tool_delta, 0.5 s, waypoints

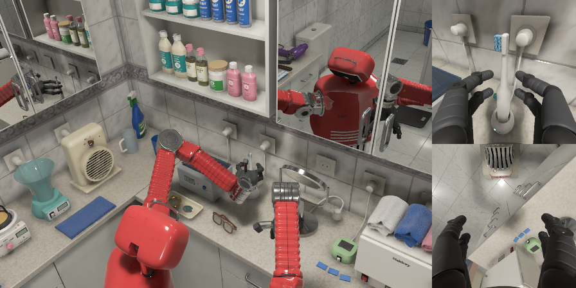R 130 1012 842, 0 100 0, -11 0 99, 126, tips 18 -74 147, 18 74 147, -18 74 147, -18 -74 147. L 67 1137 1415, 24 28 93, 97 0 -25, 37, tips 18 27 147, 18 -26 147, -18 -28 147, -18 28 147. Camera 1281, -4 58 82, 100 8 0

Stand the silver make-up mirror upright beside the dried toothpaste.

R497506506496499505495t500507500i500493500m500493500r500507500 L498500481500500500507t500503500i500496500m500497500r500502500
